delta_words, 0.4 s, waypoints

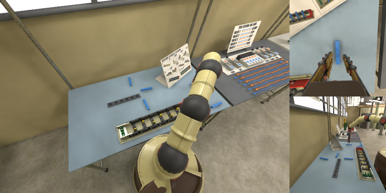R 498 829 765, 0 100 -1, 96 0 28, 38. Base. Camera 1733, 0 81 59, 100 0 0

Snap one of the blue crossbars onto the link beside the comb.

R down 62 near 1 B500500500
